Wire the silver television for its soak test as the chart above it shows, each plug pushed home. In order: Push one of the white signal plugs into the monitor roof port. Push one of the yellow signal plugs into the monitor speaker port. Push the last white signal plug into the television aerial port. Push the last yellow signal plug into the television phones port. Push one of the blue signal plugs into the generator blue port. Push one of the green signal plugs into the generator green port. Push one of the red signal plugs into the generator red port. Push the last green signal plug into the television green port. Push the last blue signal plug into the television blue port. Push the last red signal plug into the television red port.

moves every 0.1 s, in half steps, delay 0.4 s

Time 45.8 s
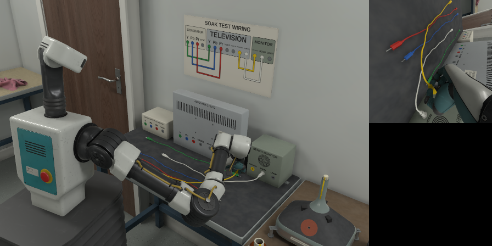C527 R556711556554580527428527564000t518536605i519557607m506545562r490544555l478542550e510680463

hold
hold
R511504507
R525516516
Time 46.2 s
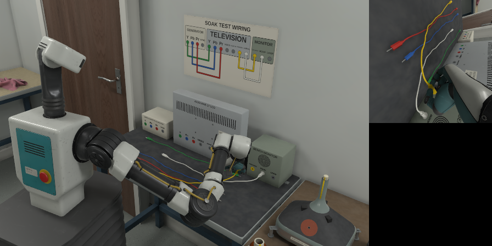C527 R557712557553580527428526564000t518536605i519557607m506545562r490544555l478542550e510680464

R537526527
R542532534
R537532535t501511494i503488493
R528528531t501514493i503486491
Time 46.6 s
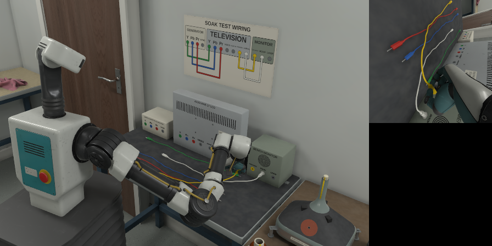C527 R558712557554580527428527564000t518536605i519557607m506545562r490544555l478542550e510681465

R520518521t501516491i503484489
R511510513
R505502505t501511495i502488493m500500499
R500498502t501509496i501490494
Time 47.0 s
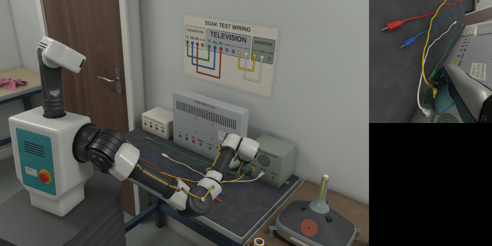C527 R566720564553580527428526564000t518536605i519557607m506545562r490544555l478542550e506688481

hold
Rm500500501
hold
hold
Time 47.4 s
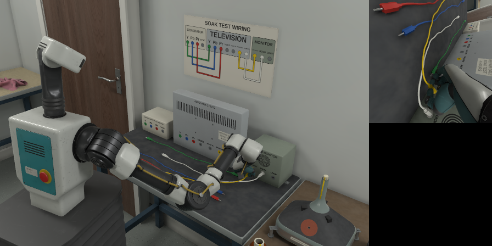C527 R570723567553580527428526564000t517537605i522556608m507545562r490544555l478542550e505688489

hold
R497494497
hold
hold
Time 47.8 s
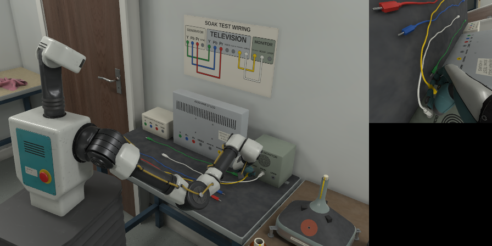C527 R570723567553580527428526564000t517536606i519556607m507545563r490544555l478542550e505688489

R496496499
hold
R499498504500498500500
R506500512498492502500
R507498514496490501500
R507496514
R506496512
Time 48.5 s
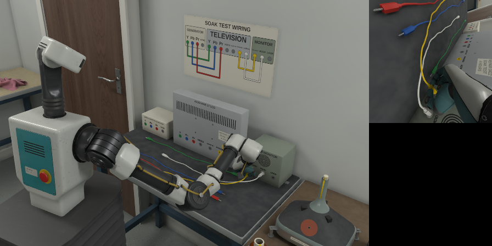C527 R569723567553580527428526564000t517536606i519556607m507545563r490544555l478542550e505688489

R506496508500498500500
R503496505
R501494504t502512494i502489493
R499494504t502514492i503487491
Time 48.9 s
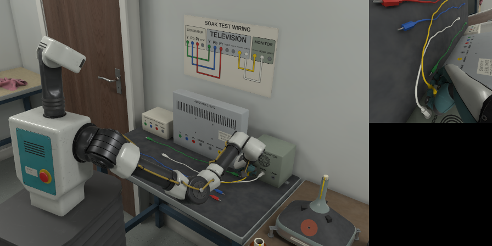C527 R571724570551581528425527560000t517536606i519556607m506545563r490544555l478542550e505686496

R499492504503500497500t502516491i503485490
R499490504508498494500t503518489i504483488
R497484503512498490500t503520488i505481487
R497482505512496490500t503522486i505479484
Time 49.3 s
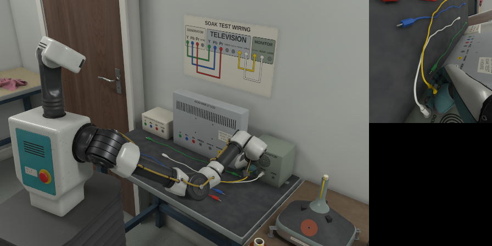C527 R572724571551581528424527559000t518536605i519556607m506545563r490544555l478542550e505685498

R497484505510496492500
R497484505508498494500
hold
R499486504
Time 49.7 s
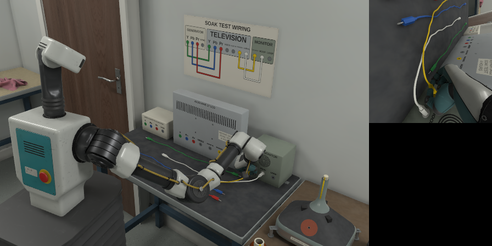C527 R572723572554578533424527560000t518537604i519556607m507545563r490544555l478542550e505687493

hold
hold
hold
hold
